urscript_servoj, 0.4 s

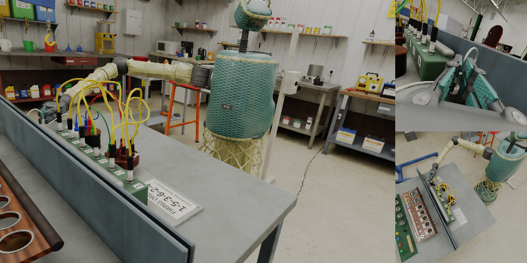R joints 100 80 61 89 37 -32 -130, 839 -571 108, 82 57 1, 57 -82 1, 10. Torso joints 533. Base. Camera 1484 376 467, -87 -36 -34, -42 90 11
servoj([1.7390, 1.3922, 1.0715, 1.5545, 0.6448, -0.5627, -2.2721])
rq_move(233)
set_torso([0.533])
set_base([0.000, 0.000, 0.0000])

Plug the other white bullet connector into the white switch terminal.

servoj([1.7377, 1.4027, 1.0679, 1.5555, 0.6391, -0.5748, -2.2673])
rq_move(255)
set_base([0.000, 0.000, 0.0006])
